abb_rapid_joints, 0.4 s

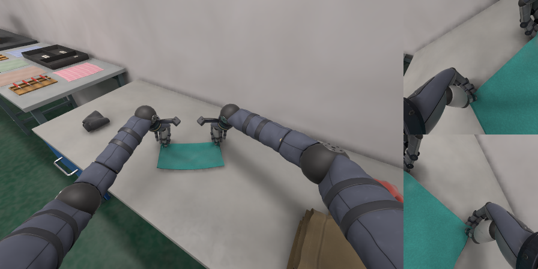R joints 73 12 -81 51 60 -56 32, 709 -64 827, -13 0 -99, 97 21 -12, 1, tips 16 40 123, 21 56 126, 4 55 125, -12 51 121, -28 53 109. L joints 52 14 -35 61 31 -72 15, 701 160 828, -13 -2 -99, -98 14 12, 1, tips 15 -37 125, 21 -53 126, 4 -52 127, -13 -48 122, -28 -50 109. Torso joints 670. Base. Head 0 42. Camera 134 0 1389, 74 0 -67, 0 -100 0
T_ROB_R: MoveAbsJ [72.5,12.3,-81.0,50.9,59.7,-56.2,31.5], vmax, fine, tool0;
T_ROB_R: g_MoveTo 0.8;
T_ROB_R: Set_thumb [15.9,39.9,123.4];
T_ROB_R: Set_index [21.4,56.5,125.6];
T_ROB_R: Set_middle [4.1,54.9,124.6];
T_ROB_R: Set_ring [-12.5,50.8,121.4];
T_ROB_R: Set_little [-28.1,52.8,109.1];
T_ROB_L: MoveAbsJ [52.4,14.3,-34.9,60.8,30.6,-72.2,14.6], vmax, fine, tool0;
T_ROB_L: g_MoveTo 1.1;
T_ROB_L: Set_thumb [14.7,-36.7,125.4];
T_ROB_L: Set_index [21.0,-53.2,126.2];
T_ROB_L: Set_middle [3.9,-52.4,126.6];
T_ROB_L: Set_ring [-12.6,-48.3,121.9];
T_ROB_L: Set_little [-27.8,-50.1,109.2];
Set_torso [670.3];
Set_base [0.0,0.0,0.0];
Set_head [0.0,41.9];

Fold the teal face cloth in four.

T_ROB_R: MoveAbsJ [73.4,13.0,-80.7,52.4,58.8,-56.5,32.4], vmax, fine, tool0;
T_ROB_R: g_MoveTo 31.6;
T_ROB_R: Set_thumb [15.1,23.7,124.2];
T_ROB_R: Set_index [21.1,69.7,125.3];
T_ROB_R: Set_middle [4.1,69.8,125.6];
T_ROB_R: Set_ring [-12.5,69.1,121.4];
T_ROB_R: Set_little [-27.9,70.0,109.1];
T_ROB_L: MoveAbsJ [53.1,14.5,-34.9,62.0,29.9,-72.7,15.0], vmax, fine, tool0;
T_ROB_L: g_MoveTo 32.4;
T_ROB_L: Set_thumb [14.8,-23.4,124.2];
T_ROB_L: Set_index [21.0,-70.9,125.7];
T_ROB_L: Set_middle [4.0,-70.5,125.3];
T_ROB_L: Set_ring [-12.8,-69.0,122.1];
T_ROB_L: Set_little [-28.0,-69.7,109.3];
